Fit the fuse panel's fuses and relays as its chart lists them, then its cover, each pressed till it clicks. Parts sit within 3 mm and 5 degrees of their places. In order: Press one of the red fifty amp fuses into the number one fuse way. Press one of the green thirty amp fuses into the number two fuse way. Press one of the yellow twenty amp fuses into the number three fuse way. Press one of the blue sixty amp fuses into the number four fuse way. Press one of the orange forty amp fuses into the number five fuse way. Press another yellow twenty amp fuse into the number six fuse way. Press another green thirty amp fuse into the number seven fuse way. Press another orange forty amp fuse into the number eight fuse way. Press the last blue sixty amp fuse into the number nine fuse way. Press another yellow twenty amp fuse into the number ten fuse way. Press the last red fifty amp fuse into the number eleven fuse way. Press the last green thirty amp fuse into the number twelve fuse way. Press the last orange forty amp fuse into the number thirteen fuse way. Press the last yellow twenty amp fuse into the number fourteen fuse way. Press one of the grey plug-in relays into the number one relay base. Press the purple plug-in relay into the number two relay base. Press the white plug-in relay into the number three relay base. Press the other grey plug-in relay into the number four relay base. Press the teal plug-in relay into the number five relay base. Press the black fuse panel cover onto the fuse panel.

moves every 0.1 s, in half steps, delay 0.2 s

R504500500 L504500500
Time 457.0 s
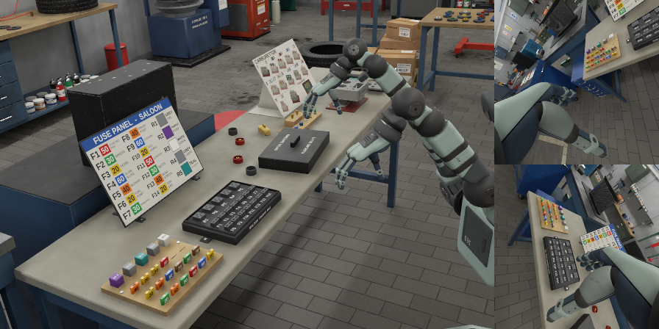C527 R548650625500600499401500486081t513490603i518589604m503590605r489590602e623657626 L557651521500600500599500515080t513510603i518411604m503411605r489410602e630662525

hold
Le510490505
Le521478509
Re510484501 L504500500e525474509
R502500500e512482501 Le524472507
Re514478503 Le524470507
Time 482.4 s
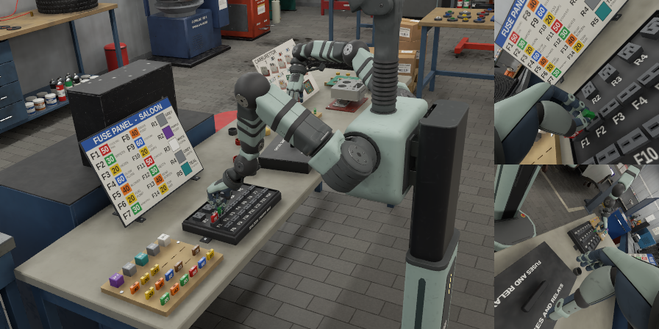C527 R537683736500600500460500408081t513490603i518589604m503590605r489590602e586627699 L466718612495600503592506461002t512471604i521457606m504455605r491464547e499610569

hold
L502508496t505477490i496513494m500510494
L502516496t507464478i493520489m499517489r500500501
L502524496t510454465i490526484m498523484
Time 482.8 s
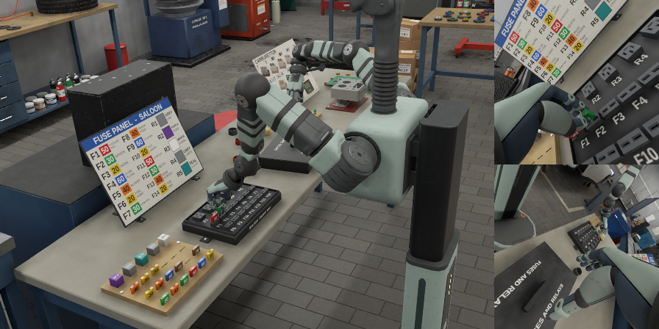C527 R537683736500600500461500408081t513490603i518589604m503590605r489590602e586627699 L466718612495600503592506461002t512471604i521457606m505455605r491464547e499610569

L502524496t509454464r500499500
L502526494i490527483r500500499
L502526494498500498500t509456466i491526484
Li491527483m498523483
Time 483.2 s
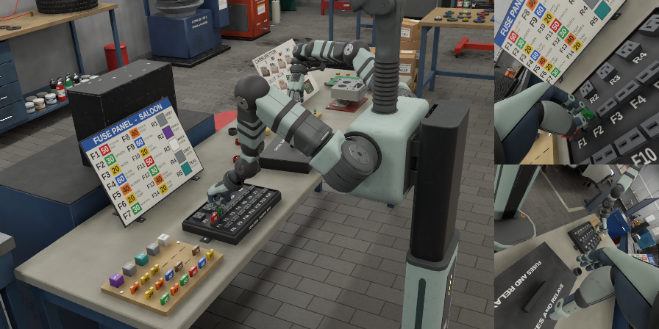C527 R538683736500600500460500408081t513490603i518589604m503590605r489590602e586627699 L466720612495600504592506461000t512469603i520457606m505455605r491464548e498612570

hold
hold
L502508494t504474487i495514493m499513493
L502498494t501500500i501500500m501500500
L502496496t500501500i499499500
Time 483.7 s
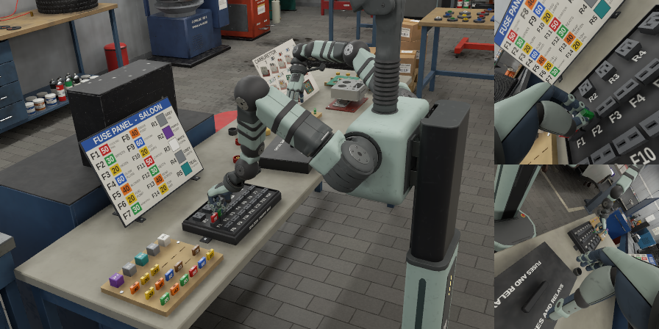C527 R538683736500600500461500408081t513490603i518589604m503590605r489590602e585627699 L466720612494600503592506462000t511469603i521457606m505455604r491464547e498612570

L502492496i498499500m499499500
L504474494t499499499i499499500m499499500
L501456488i499499499
L496454458500502500500t500503499i500496499m500496499
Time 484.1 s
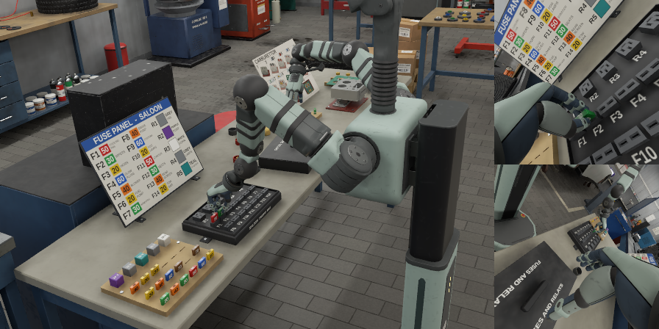C527 R537683736500600500461500408081t513490603i518589604m503590605r489590602e586627699 L466720612496600502592505461005t512472604i521455606m506453605r491464547e498611569

L491466424498506498500t501507501i499489500m500492500r500501504
L486484403498508498500t501506501
L486498395500508496500t501503501r500501504
L488504393500506496500r500501505
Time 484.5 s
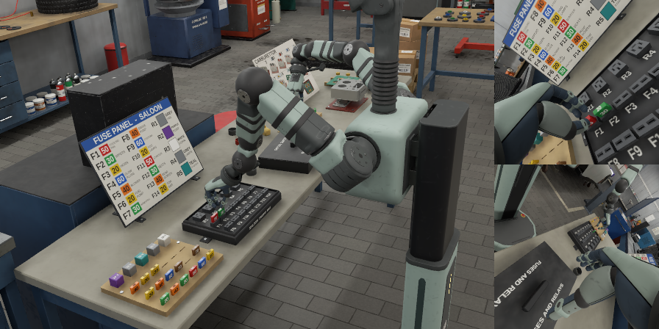C527 R537683736500600500460500408081t513490603i518589604m503590605r489590602e586626699 L465711603496600502591505460012t511474603i521451605m505449605r491464548e500604559

L488504395498508498500
L488504395498508498500e505518378
L490512400498508496500e509526383
L494540428498506498500r500500501e492542426
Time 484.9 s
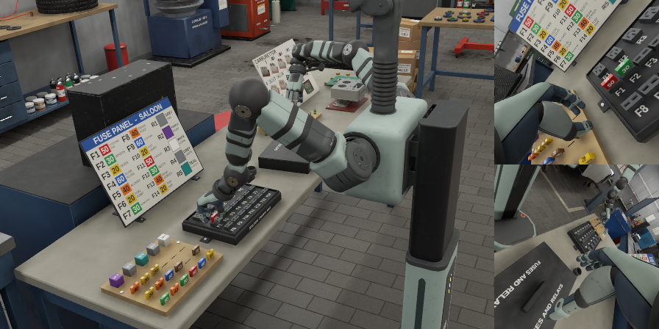C527 R537683736500600500461500408081t513490603i518589604m503590605r489590602e586627699 L462712581498600501589502454020t512477604i520444606m505445605r491466554e497604534

L496566460e468556470
L497566482
L500548496
L502524500
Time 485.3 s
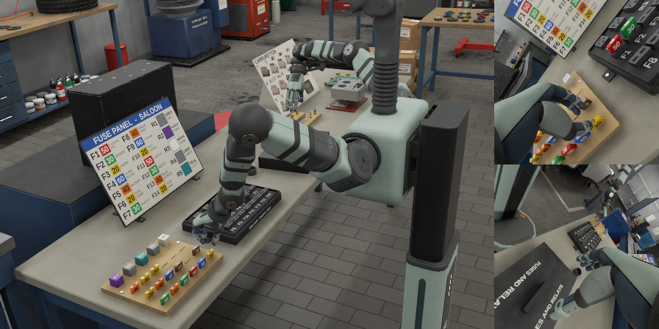C527 R537683735500600500460500408081t513490603i518589604m503590605r489590602e586627699 L461720565500600500587501451020t512477604i520444606m505445605r491466555e496612516

hold
hold
hold
hold
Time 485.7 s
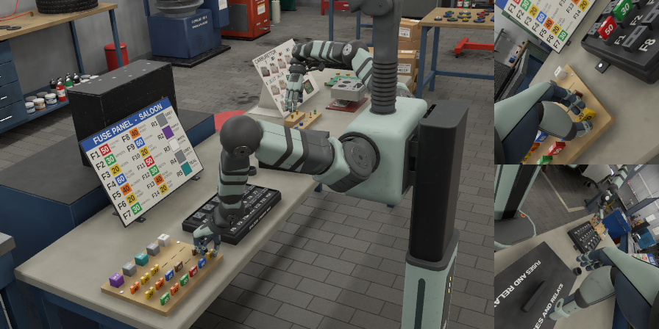C527 R537683736500600500461500408081t513490603i518589604m503590605r489590602e586627699 L460727565500600500587500451020t512477604i520444606m505445605r491466555e492618516

hold
L502500500
hold
hold
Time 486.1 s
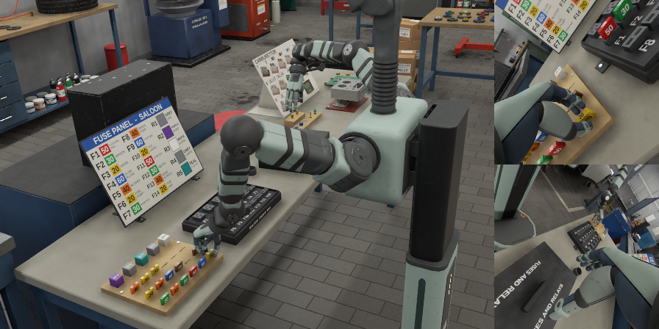C527 R537683736500600500460500408081t513490603i518589604m503590605r489590602e586627699 L460727565500600500587500451020t512477604i520444606m505445605r491466555e492618516

hold
L502502500t500497500i500505499m500503500
L502504500t500495500i500507499m500505500
Li500506500m500505500
L500500498t500496500i500504500m500505500
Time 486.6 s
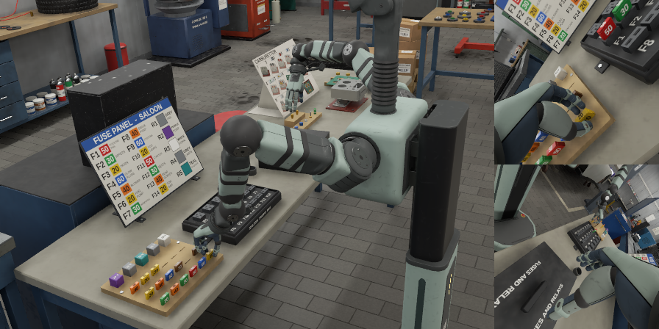C527 R537683736500600500461500408081t513490603i518589604m503590605r489590602e586627699 L460727565500600500587500451019t512477604i520445606m505445605r491466555e492618517

Lt500496500i500505500m500505500
Lt500496500i500505500m500505500
L502496498t500496500i500505500m500505500
L502492498t501497499i500501499m500501499
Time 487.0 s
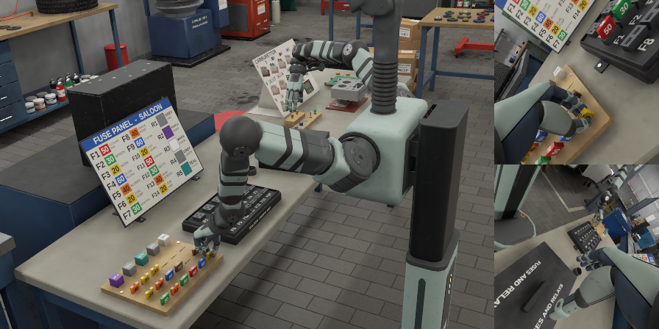C527 R537683736500600500461500408081t513490603i518589604m503590605r489590602e586627699 L460727565499600500587500451007t512472604i520452605m505452605r491466555e491618517

L502476498t501490497i499504498m500504498r500500499
L502454498t502484494i498506497m500506496r500500497
L502426502t502483493i498508497m499508496
L507412512t502483494i498509497m499509496
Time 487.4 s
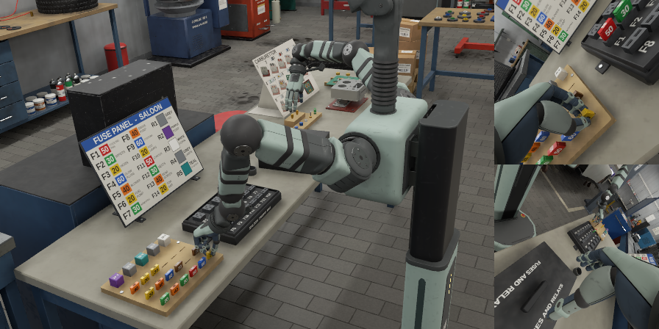C527 R537683736500600500461500408081t513490603i518589604m503590605r489590602e586627699 L460725565500600500587500451004t513471605i520454605m505453605r491466555e493616516

L513428545r500500498
L517454577500498502500r500500498
L518478597500496502500r500500498
L520492605502496502500
